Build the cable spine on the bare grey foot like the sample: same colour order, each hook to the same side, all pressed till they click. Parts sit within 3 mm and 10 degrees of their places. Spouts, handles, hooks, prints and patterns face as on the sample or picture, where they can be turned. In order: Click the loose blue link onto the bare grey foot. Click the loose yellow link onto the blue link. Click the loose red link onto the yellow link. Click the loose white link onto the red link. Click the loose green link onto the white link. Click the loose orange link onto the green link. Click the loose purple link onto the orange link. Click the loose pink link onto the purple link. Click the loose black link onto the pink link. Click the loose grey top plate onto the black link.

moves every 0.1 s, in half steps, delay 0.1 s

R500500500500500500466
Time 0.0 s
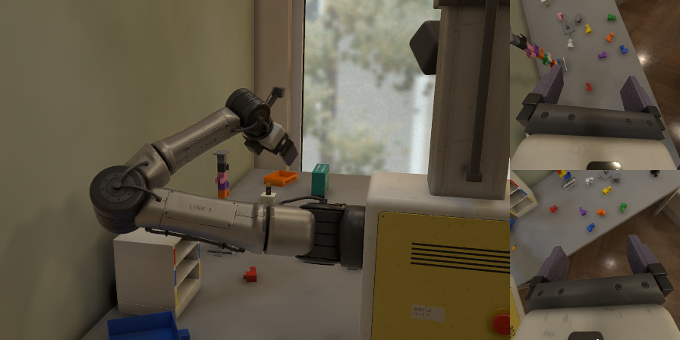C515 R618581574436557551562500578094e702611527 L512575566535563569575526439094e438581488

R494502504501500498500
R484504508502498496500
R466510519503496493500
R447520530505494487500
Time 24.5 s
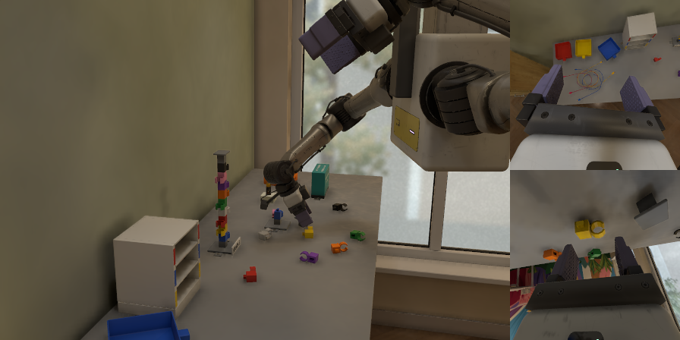C515 R542654656550586506504491600060e576572695 L523515457424563517541526587094e616521403

R503538499
R503538499500500500492
R500528500
R498516499
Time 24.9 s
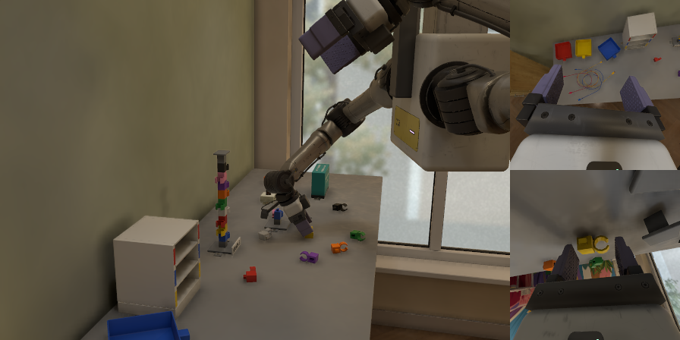C515 R542660656551586506504491599060e575576692 L523515457424563517541526587094e616521403

R500508500
R500502500500500500492
R500500500500500500492
R500500500500500500492
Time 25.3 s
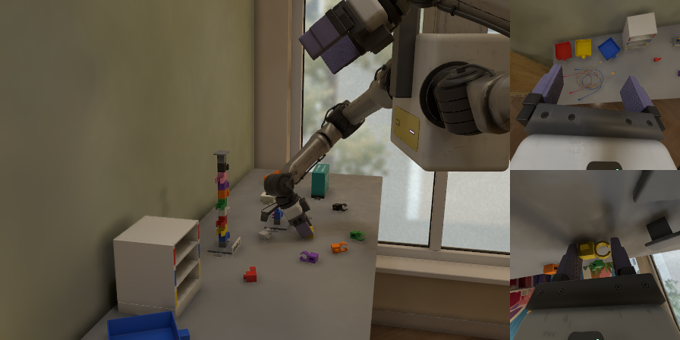C515 R542661656550586506504491600047e575577692 L523515457424563517541526587094e616521403

hold
R500500500500500500492
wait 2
R499492502500498500500
R499482502500496500500
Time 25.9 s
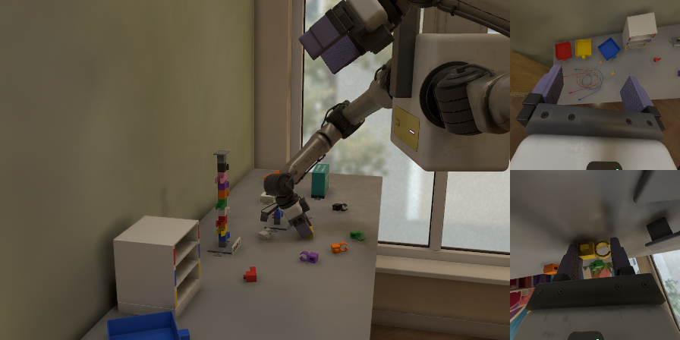C515 R542661656550586506503491600047e575577692 L523515457424563517541526587094e616521403

R499468502501492503500
R497460503501488503500
R491460505500480504500
R486464507500474506500
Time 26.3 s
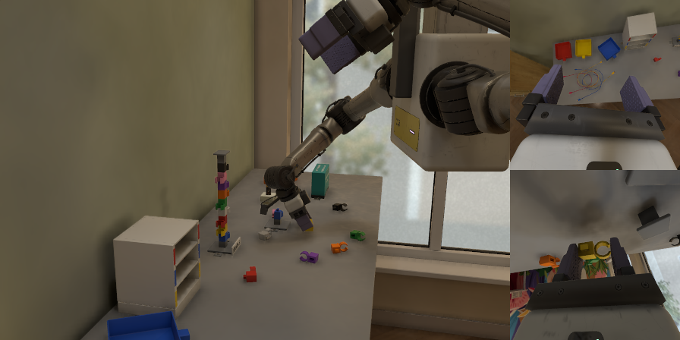C515 R541653657547587512494490599047e576572694 L523515457424563517541526587094e616521403

R486472509500468506500
R482478512500464506500
R481482514497462507500
R480482511494462509500
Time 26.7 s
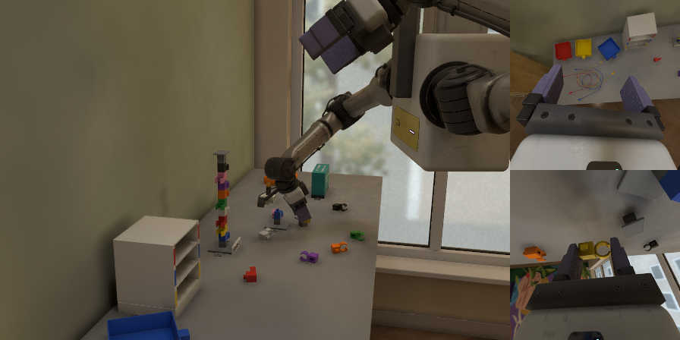C515 R538648659538590522469490595047e576569696 L523515457424563517541526587094e616521403

R482482512491462505500
R482484512490462504500
R482486512489464506500
R483486510487464506500
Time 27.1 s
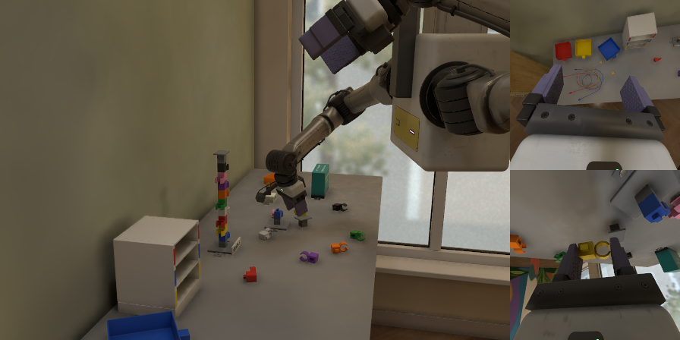C515 R534644661528593524445495583047e577565697 L523515457424563517541526587094e616521403

R483484510483464504500
R481486510481464503500
R483486510481466503500
R484488509480468503500
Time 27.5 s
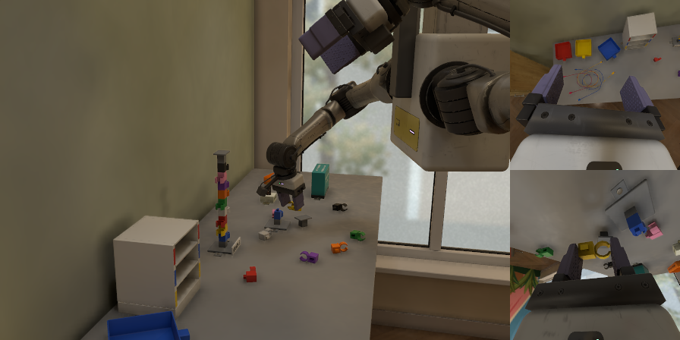C515 R530641663519596518425503566047e579561699 L523515457424563517541526587094e616521403

R484488509478468502500
R484488509478468500500
R486490509477468499500
R486490507477470499500
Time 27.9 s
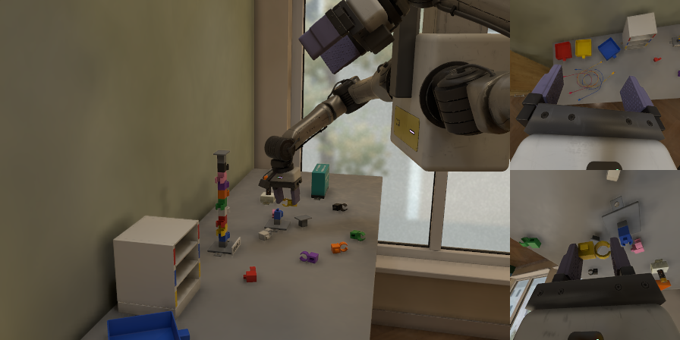C515 R526639666516599505410513542047e581557701 L523515457424563517541526587094e616521403

R486490507474470500500
R486490507474470500500
R488492508475470498500
R488494508473470498500
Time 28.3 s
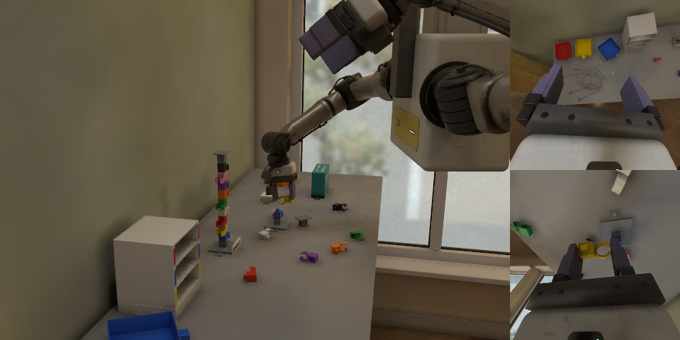C515 R524637667517598489404519518047e582555702 L523515457424563517541526587094e616521403

R488494508473472498500
R488494508474472496500
R491496507474472496500
R491498507474472496500
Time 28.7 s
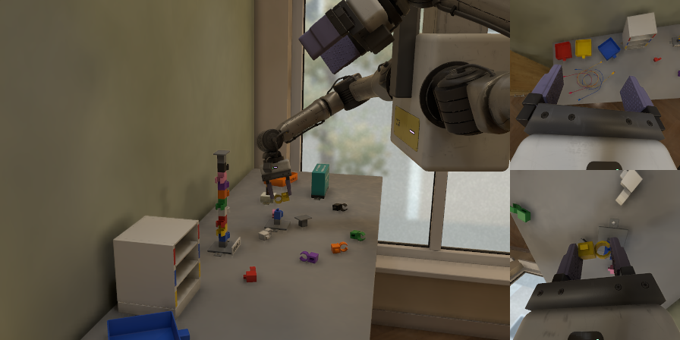C515 R521636669523594476403522497047e581556701 L523515457424563517541526587094e616521403

R491498507472472495500
R491500507472472495500
R493500508474470494500
R493502508474470494500
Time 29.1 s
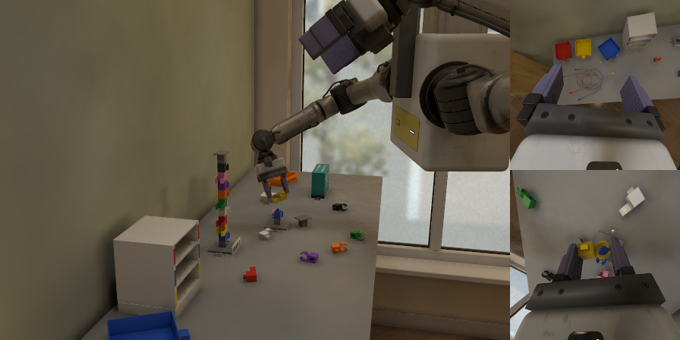C515 R520636670533587463407523472047e577560699 L523515457424563517541526587094e616521403

R493504508474472494500
R495506507474472494500
R498506506474470494500
R498506506477468493500
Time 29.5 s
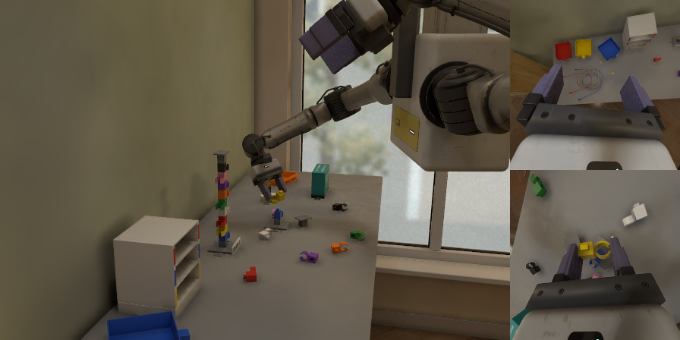C515 R518637672547576455418518446047e571566696 L523515457424563517541526587094e616521403

R498506506477468493500
R500506506478470491500
R501508507480468492500
R500508506480468492500
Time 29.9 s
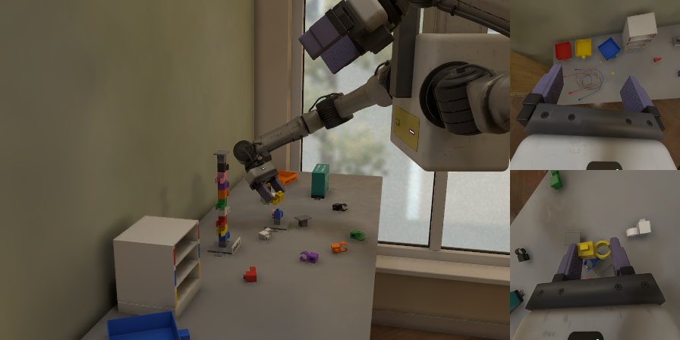C515 R518638673561566456434512426047e564571691 L523515457424563517541526587094e616521403

R500506504481466493500
R502506505482466491500e460512475
R501508507484466491500e458502477
R500508506486466492500e458498477
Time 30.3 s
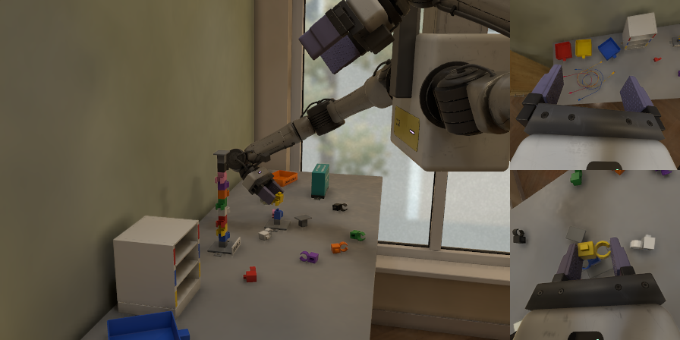C515 R519640675575556465455505411047e556574686 L523515457424563517541526587094e616521403

R500510506488468493500e464502477
R500514504490472494500e468506477
R502516505493478495500e476506480
R501514503497484497500e481506484
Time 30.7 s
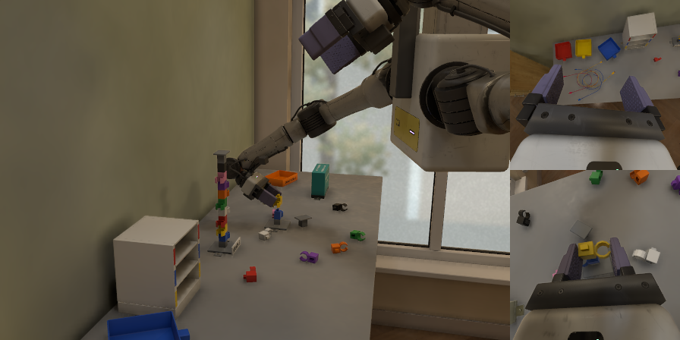C515 R519642676583551475471500404047e549575681 L523515457424563517541526587094e616521403

R500510500499492497500e487502490
R500506500e491498496
hold
hold
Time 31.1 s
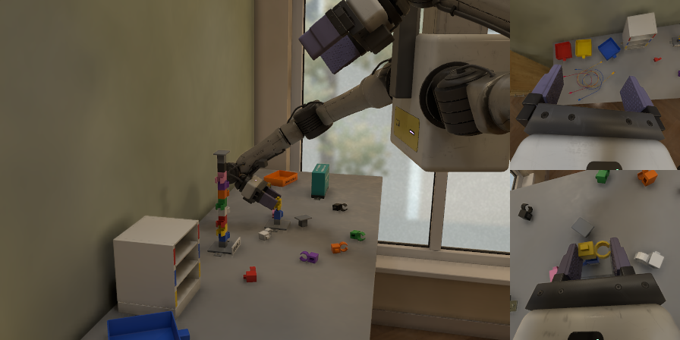C515 R519644676584550478475500403047e547575679 L523515457424563517541526587094e616521403

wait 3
R500504500
R499506497
R499508497
R501510498
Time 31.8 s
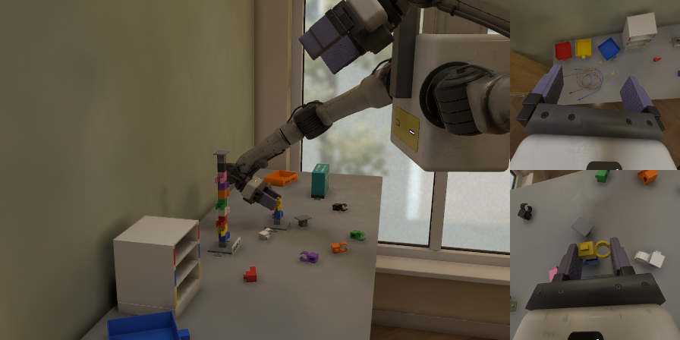C515 R519645675584550478475500403047e547575679 L523515457424563517541526587094e616521403

R500512500
R499512502
hold
hold
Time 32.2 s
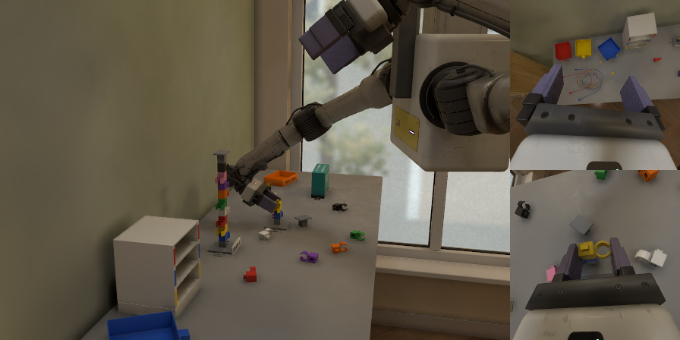C515 R518647676584550478475500403047e546577677 L523515457424563517541526587094e616521403

hold
R504516495498500506500
R508530490498500510500
R509530488
